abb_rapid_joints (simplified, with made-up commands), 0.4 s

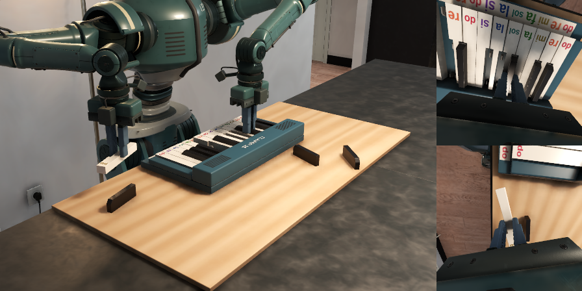R joints 74 106 -74 136 -87 87 -77, 254 -395 102, 0 0 -100, 95 31 0, 15. L joints 110 8 -115 109 -76 63 92, 348 -19 65, 0 -1 -100, 1 100 -1, 11. Torso joints 436. Base. Camera 1120 -1115 587, -57 72 -40, 78 62 -1
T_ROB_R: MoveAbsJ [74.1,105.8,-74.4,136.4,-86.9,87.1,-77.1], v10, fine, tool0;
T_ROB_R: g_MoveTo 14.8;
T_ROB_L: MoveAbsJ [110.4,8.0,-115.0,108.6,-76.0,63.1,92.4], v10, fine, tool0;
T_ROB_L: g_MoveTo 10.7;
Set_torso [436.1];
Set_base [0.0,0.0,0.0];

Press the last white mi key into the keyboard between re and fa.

T_ROB_R: MoveAbsJ [74.7,105.5,-72.9,136.3,-85.5,88.8,-76.9], v20, fine, tool0;
T_ROB_R: g_MoveTo 0.0;
T_ROB_L: MoveAbsJ [110.6,7.8,-115.3,109.2,-76.7,62.9,93.2], v10, fine, tool0;
T_ROB_L: g_MoveTo 0.0;
Set_base [0.0,-0.1,0.0];
